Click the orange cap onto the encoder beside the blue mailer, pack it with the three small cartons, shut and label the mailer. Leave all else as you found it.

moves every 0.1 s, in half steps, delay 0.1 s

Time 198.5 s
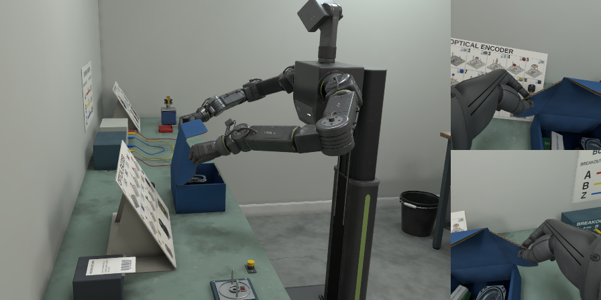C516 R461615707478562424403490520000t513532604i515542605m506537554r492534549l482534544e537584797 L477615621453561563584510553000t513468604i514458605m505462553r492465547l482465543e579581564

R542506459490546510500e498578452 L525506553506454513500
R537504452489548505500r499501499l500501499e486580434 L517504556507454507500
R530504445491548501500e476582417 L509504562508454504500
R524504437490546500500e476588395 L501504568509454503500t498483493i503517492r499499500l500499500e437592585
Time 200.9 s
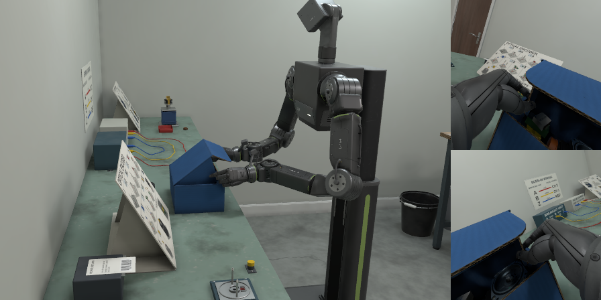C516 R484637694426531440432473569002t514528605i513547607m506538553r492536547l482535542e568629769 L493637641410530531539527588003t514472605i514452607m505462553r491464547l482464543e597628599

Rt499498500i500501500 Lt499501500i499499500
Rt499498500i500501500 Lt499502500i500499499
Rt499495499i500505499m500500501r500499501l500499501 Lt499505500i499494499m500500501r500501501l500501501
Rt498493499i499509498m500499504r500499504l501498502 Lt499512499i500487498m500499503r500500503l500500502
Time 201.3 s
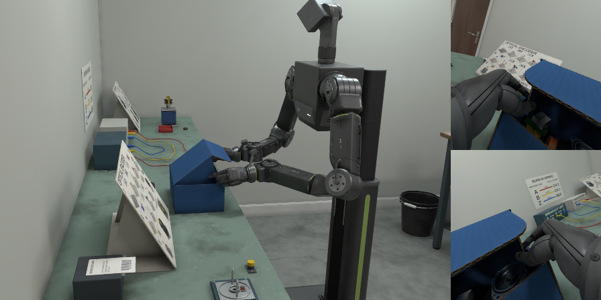C516 R484637694427531439432473568006t514526605i513550607m506538553r492536547l482535542e568629770 L493637642410531532540527588006t514474605i513450606m506462553r491464547l482464543e597628599

Rm500499503r500499503l500499503 Lt499516499i500482497m500500504r500501504l500501503
Rt499499500i500505498m500499506r500499506l501498504 L503500500t500517499i501478496m500501507l501502505
Rt499503500r500499504l500499505 Lt500517500i501476496r501502504l501501503
Rt500504500i500498499m500500505r500499504 Li501482498m500501505
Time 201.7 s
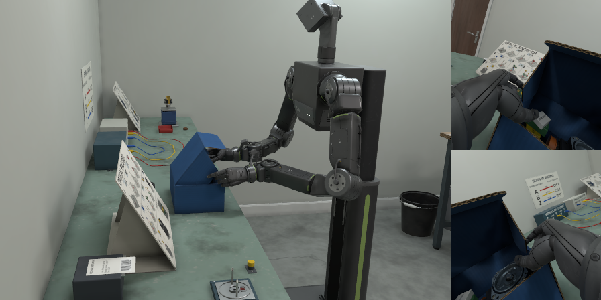C516 R484637694427531439431473568015t513520604i512559604m506536558r492534552l482533546e568629770 L493637642410531532540527587033t513491604i513428603m506463559r491465551l482466547e597628599

Ri500497500r500500502 Lt500505500i500497502r500501503l500500501
Ri500495500l500500501 Li499505503l500500501
Ri500495500 Li499507503
Ri501495500 Lr500500501l500500501
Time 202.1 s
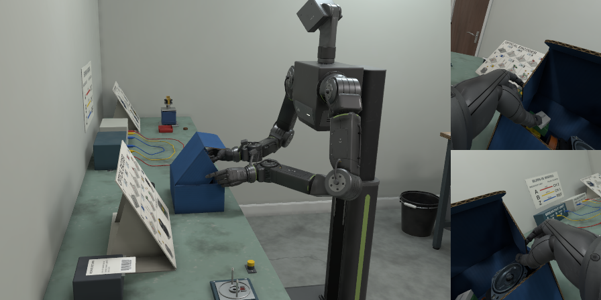C516 R484637694427531439431473568011t513524604i512558605m506536562r492534555l482533549e568629770 L493637642410531532540527587045t513499604i513420604m506463562r492466554l482466549e597628599

Ri501495500 Li500502501
Ri501495500
Ri500495500 Li500501500
hold
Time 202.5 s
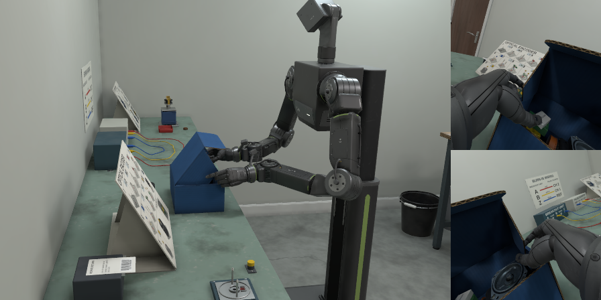C516 R484637694427531439431473568010t513524604i513555605m506536562r492534555l482533549e568629770 L493638642410531532540527587043t513499604i513423606m506463562r492466555l482466549e597628599

hold
R503498500
R505496504 L506498498
R510490510 L511492495
R517484520 L519486489
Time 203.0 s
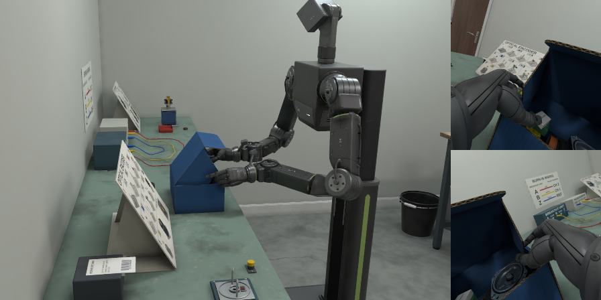C516 R484637694427531439431473568009t513524604i513553605m506536562r492534555l482533549e568629770 L493637642410531532540527587043t513498604i513423605m506463562r492466555l482466549e597628599

R527476532i500499500 L531478481
R537468543 L542472476
R542462554500498500500 L556468468
R542454564502494499500i500502500 L563462461499502498500
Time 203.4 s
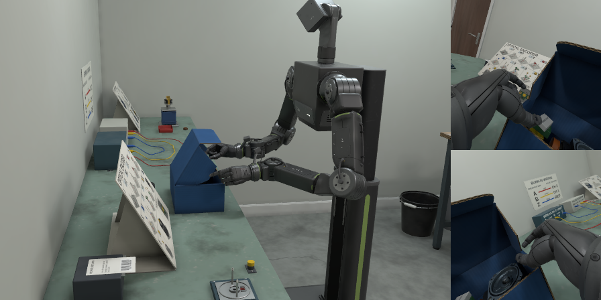C516 R487634699427531439431473568008t513524604i513553605m506536562r492534555l482533549e571627775 L497635639410531532540527587043t513498604i513423605m506463562r492466555l482466549e601626595

R520442574506486498500e496422603 L557452448495506493500e540438424
R492430579509476496500e467390618 L543440436492512489500e526414404
R458422576514466495500e443362620 L522428419489518481500e508378382
R433420564517458493500 L503420410484524474500e494346375
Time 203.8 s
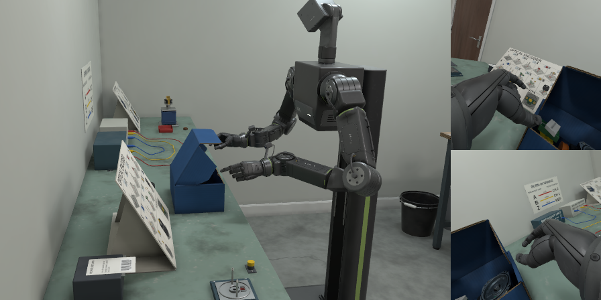C516 R491626710432534435427473562009t513524604i513554605m506537562r492534555l482533549e571616790 L506628631412535534544527586043t513498604i513423605m506463562r492466555l482466549e607617584

R409434534519454492500 L487414419481528469500
R393452504518454490500 L476412441480530468500
R379470477518454490500 L465416485480530468500
R370482457516454491500 L455420529483530468500
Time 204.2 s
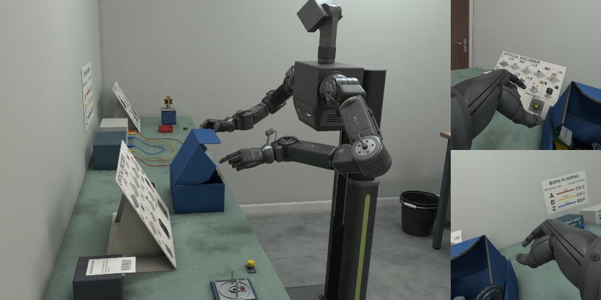C516 R479616716452544424413471539009t513524604i513554605m506537562r492534555l482533549e559595803 L506615618425551542560527576043t513498604i513423605m506463562r492466555l482466549e605592565

R365488446516454491500 L445426568483530468500
R366494437516452491500 L442434592482532467500
R377506432517452493500 L445448609482534467500e345538547
R395524429517452493500 L450460620482536467500e334524559
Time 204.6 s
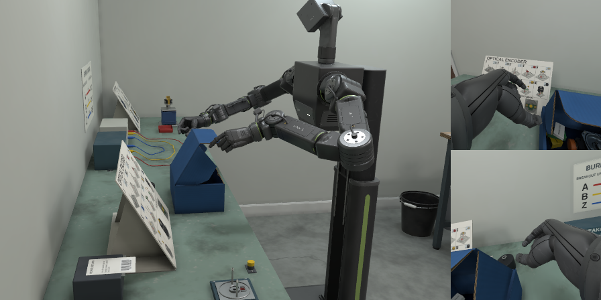C516 R458615708475553419404475513009t513524604i513554605m506537562r492534555l482533549e540590797 L497604625442568546575521563043t513498604i513423605m506463562r492466555l482466549e591591565

R419550430520454493500 L455472629480536468500e330494564
R441576429521456495500 L458480632480534468500e333460565
R457594425524456496500e399454348 L459486633480534468500e341430569
R468602422523454494500 L458488632480532468500e352408574
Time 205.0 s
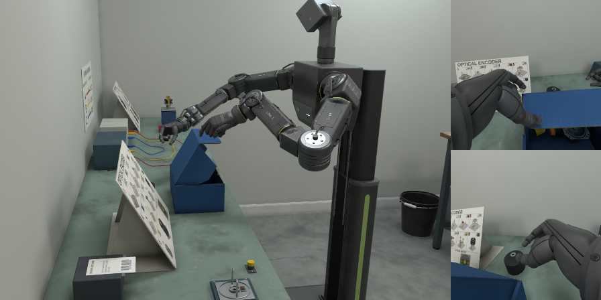C516 R445623696500560420403480484009t513524604i513554605m506537562r492534555l482533549e518574781 L490599645465581547588511545043t513498604i513423605m506463562r492466555l482466549e564592575

R477598426521458495500 L459490631480532468500e366400584
R483584434518464495500 L460490628480530468500e381398592
R492554454512476496500 L462492617482528471500e403400595
R499526474 L469492599487522475500e426406586
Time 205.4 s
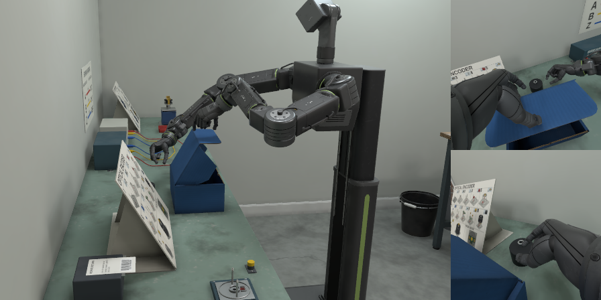C516 R440640684521568429410486460009t513524604i513554605m506537562r492534555l482533549e507575755 L483599667490591541596498528043t513498604i513423605m506463562r492466555l482466549e541577588

L480494565491514484500e455432558
L490494534e479466529
R504498499501500502500
R503498498
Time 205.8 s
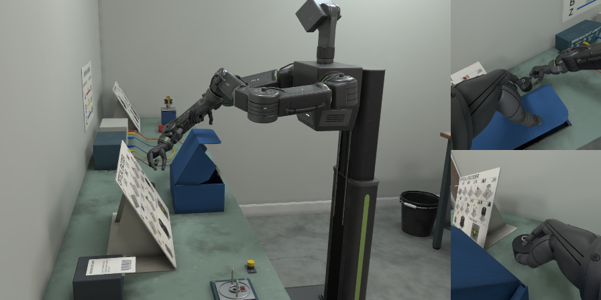C516 R439643681525569432412488454009t513524604i513554605m506537562r492534555l482533549e506578748 L479598679504594535598489518043t513498604i513423605m506463562r492466555l482466549e532565599

hold
hold
hold
R510506500 L502510499500500497500e500498500
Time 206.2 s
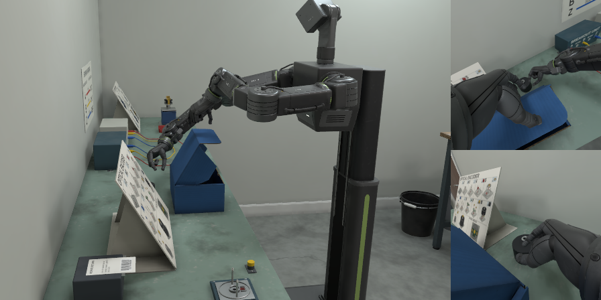C516 R439643681525570433412487454009t513524604i513554605m506537562r492534555l482533549e506578748 L479598680505593535598488518043t513498604i513423605m506463562r492466555l482466549e531565599

R516514501 L499520498503500493500e500498500
R520520501 L498532497503500491500e500496500
R523520501 L498538497503500491500e498488501
R524514503 L500542497500500497500e500486497
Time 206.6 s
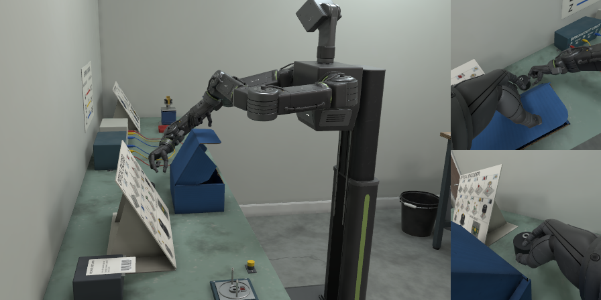C516 R441646681525570433412487454009t513524604i513554605m506537562r492534555l482533549e507579748 L479601680508593536597485518043t513498604i513423605m506463562r492466555l482466549e532564599

R522506504 L506544498499500506500e502496496
R516500501 L516544501495500521500
L524544503494500533500
L529544504493500542500
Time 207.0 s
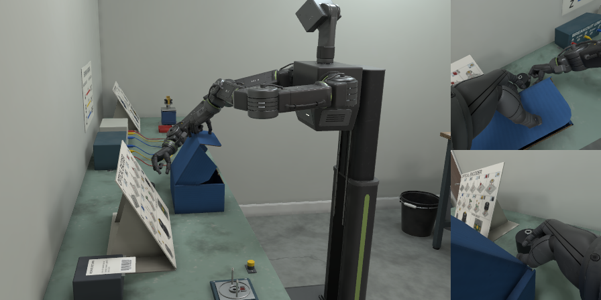C516 R444647682525569433412487454008t512525604i513554605m506537562r492534555l482533549e507579751 L479608679504594535598490518043t513499604i513423605m506463562r492466555l482466549e532563599

L531544505493500546500
L527546503493500546500
R504500499t501497501 L522550504492500545500t499497501e505548504
R504500499500500500500 L513554501495500538500e505546507
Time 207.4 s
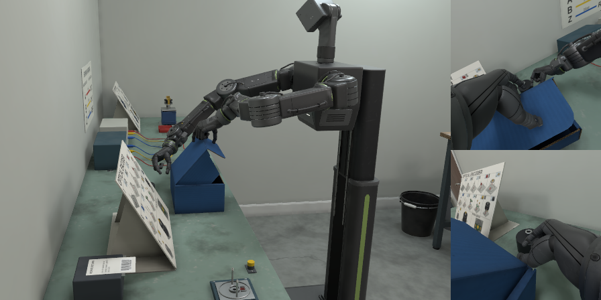C516 R444647682525569433412487454007t512526604i513554605m506537562r492534555l482533549e507579751 L483616680480593531597515518045t513501604i513423605m506463562r492467555l482466549e533569597

L506556501495500531500t499495501r500499501
Rt502496501 L500558500496500525500
L500560500496500522500t499493500r500499502
Rt502496500 L506558501499500516500t499492500
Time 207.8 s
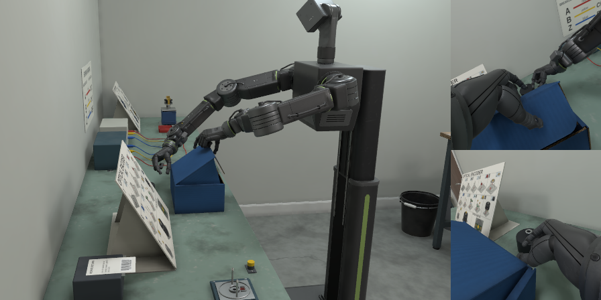C516 R444647682525569433412488454008t512525605i513554605m506537562r492534555l482533549e507579751 L483624680464589528593532517047t513503604i513423605m506463562r492466554l482466549e534576599

Rt501496500 L513556501t500491500
L518550502503498500500t500491501r500501502e509534506
L521544502508496494500t500490501e508528504
L521534502514494485500e509520499
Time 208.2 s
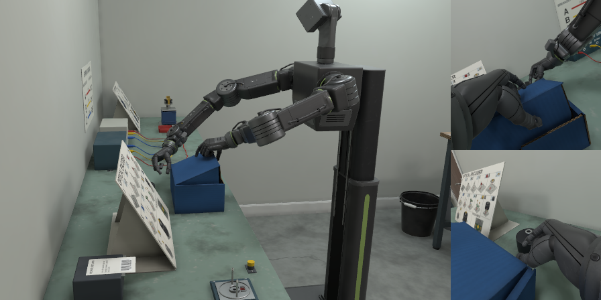C516 R444647682526569433412488454008t513525604i513554605m506537562r492534555l482533549e507579751 L485632681461588528592536517045t512501604i513423605m506463562r492466555l482466549e535583600

Rt501495500 L519528503521492478500t501491501e511518495
L515520504527490472500t501492500e510512490
L512520504529488468500r500501500
L509520503529488468500t501497500r500501499l501501501
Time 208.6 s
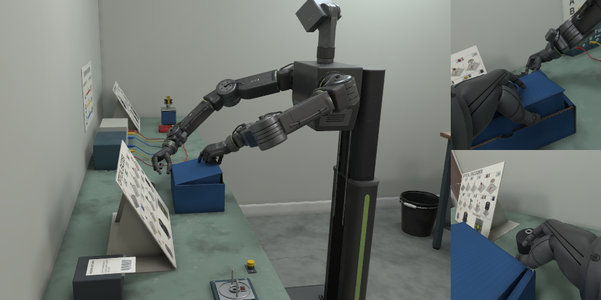C516 R444647682526569433412488454010t513523604i513554605m506537562r492534555l482533549e507579751 L488637682470588536594522525039t512494605i513422605m506463562r492466557l482466549e537586599

Rt501498501 L506524501527490469500t501499500r500500499
L503524500520494476500t501501500
R503498498 L503522500513496484500t501502500i500504501
R496490498 L503508500t500504500i499505501
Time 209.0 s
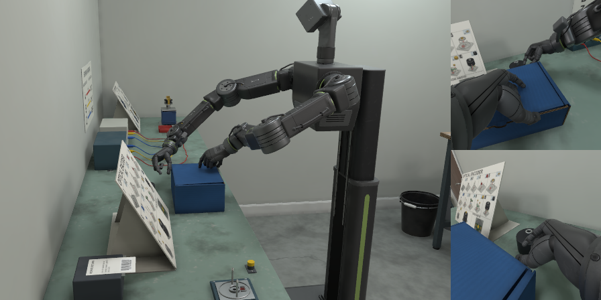C516 R444647682526569433412488454011t513522605i513554605m506537562r492534555l482533549e507579751 L489641682482586547595503531039t513493604i513420605m506463562r492467556l482467550e539588597

R486478498t501500500 L506488501t499505500r500500499
R478460496t500502500 L503462500502500499500t499504500i499506500e492476496
R477442494t499502500 L503438500i500503500e488462494
R482424495 L502426499i500499500
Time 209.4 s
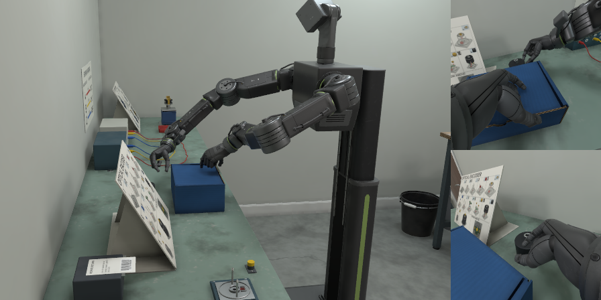C516 R442644681525569433412488454011t514522605i513554605m506537562r492534555l482533549e507578750 L489638682484586549595500532041t513498604i512425606m506463562r492467556l482467550e539588597

R488412496t499501500 L503430500
R493414497 L503452500i500498500
R497424500
R500448500
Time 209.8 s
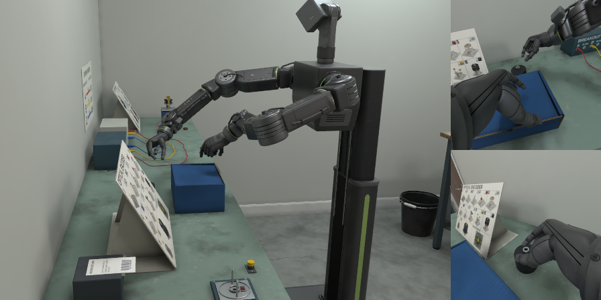C516 R439631681525570433412487454010t513523605i513554605m506537562r492534555l482533549e505569751 L489628682483586549595500532043t512498604i512423606m506463562r492467555l482467550e537582596

L502496499
R502488499
hold
hold
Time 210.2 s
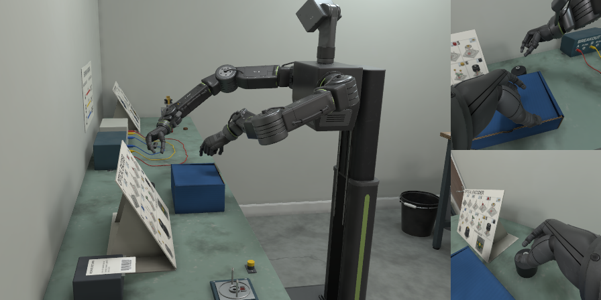C516 R439626681525569433412488454010t513523605i513554605m506537562r492534555l482533549e505564753 L489628682484586549595500532043t512498604i512423606m506463562r492467555l482467550e537581595

hold
Le506516501
Le520550501
Le533582506
Le544600511
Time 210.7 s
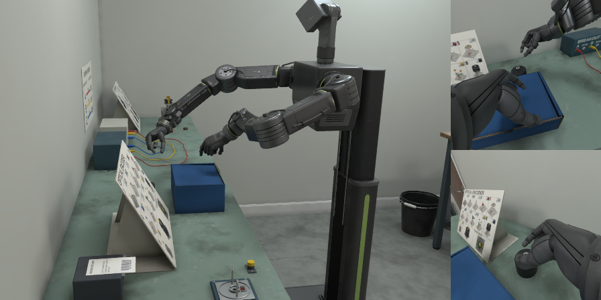C516 R439626681525569433412488454010t513523605i513554605m506537562r492534555l482533549e505564753 L489627683484586549595500532043t512498604i512423606m506463562r492467555l482467550e538584595

Le551606521
Le555606530
L502500499e556602539
Le543576534
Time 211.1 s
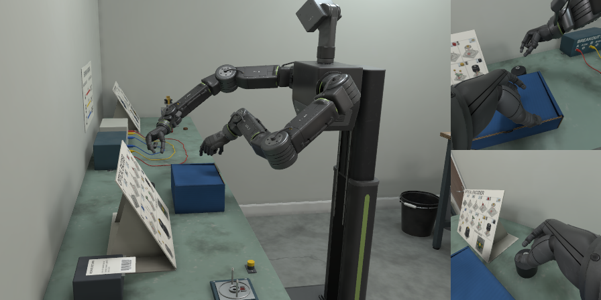C516 R439626681525569433412488454010t513523605i513554605m506537562r492534555l482533549e505564753 L489627682484586549595500531043t512498604i512423606m506463562r492467555l482467550e545600598

hold
R505498504e498496494 L503500493t500498500i500502500
R517498525503504500500e504488527 L503500469496502508500t500492500i500507500
R533496548506510498500 L500500437490504514500t500489500i500511500
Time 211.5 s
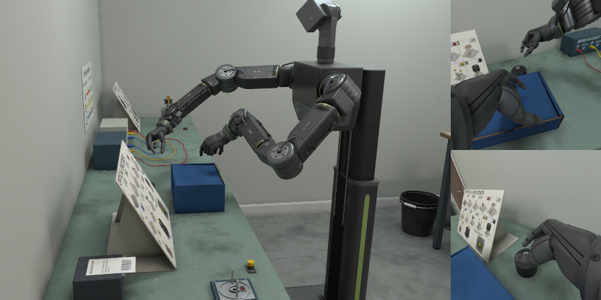C516 R439626681525569433412488454010t513523605i513554605m506537562r492534555l482533549e505564753 L489628682484586549595500532041t512498604i512424606m506463562r492467555l482467550e551609602

R551496577509518499500 L500498402485506520500t500489500i500511500
R566494595510522498500 L499498379483508524500t500491500i500510500
R574494607512522496500 L499500366481510528500t500497500i500505500e574458397
R577494610512522496500 L499500359479510529500t500499500i500504500e583450398
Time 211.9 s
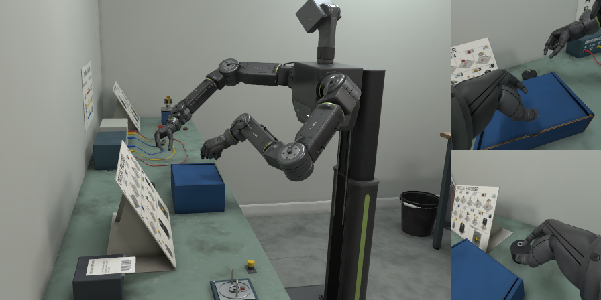C516 R446626693519572434408490463010t513523605i513554605m506537562r492534555l482533549e509558766 L488628666476587543595513528023t512485605i512437606m506463562r492467555l482467550e557607591

R576496613512524496500 L498502357479510529500t500497500e586446406
R574498609512524496500 L499500362479510526500t501497499i501506499e585446419
R560498590509518496500 L500500388482508523500t501488498i502512497m500500498r500499498l500500498e570456439
R544498567508514497500 L502500416487506516500t500499500i500499500m499500500r500499500l500500499e552466459
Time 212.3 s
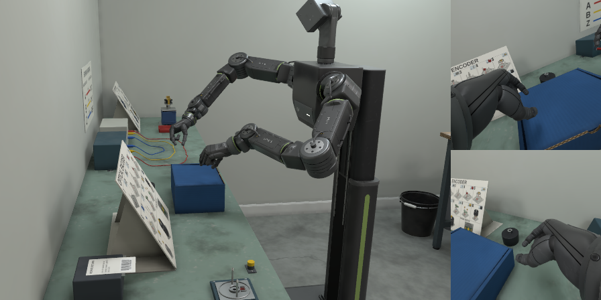C516 R458625711511577437403494475010t513523605i513554605m506537562r492534555l482533549e520553785 L487628643464587534593531520017t513482604i513442605m506463562r492467555l482467550e571599575

R533498550505510497500 L500500437490504514500l499500500e537474472
R527498542505508497500 L498502445494504512500m500500501r500500501l500500501
R523498540503508498500 L499500450492504510500
R524496544504510499500 L499500447492504510500
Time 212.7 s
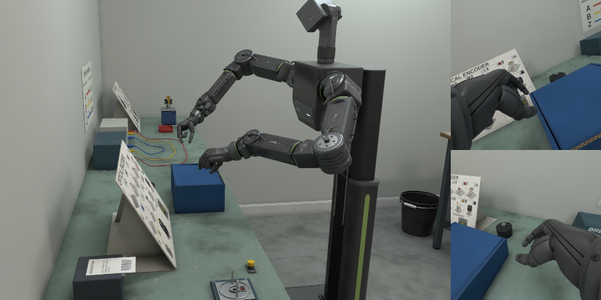C516 R463625720509578439402496481010t513523605i513554605m506537562r492534555l482533549e527550792 L487628632458586531591539515018t512482604i513440605m505463562r492466555l482467550e579594569

R528496554506512498500 L501500438490504514500
R531494562508512497500e555512547 L501500428489504515500e541478481
R534494569508512497500 L502500418487504516500e542478480
R542494585509516496500 L500504402487506519500e547482480
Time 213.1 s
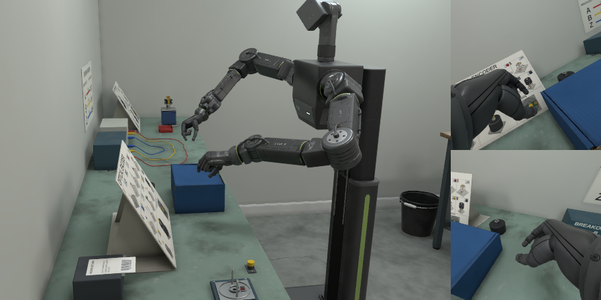C516 R466625728504580440401496488010t513523605i513554605m506537562r492534555l482533549e532548798 L487628622453584527588546510018t512482604i513439605m505463562r492466555l482467550e585590566

R554488602511518495500e620556575 L497500383484508526500e552482483
R555490600511518495500e622564564 L497500370481510528500e558494492
R547492592509516496500e609560548 L498500365479510529500
R532494568508512497500 L498504360478510528500
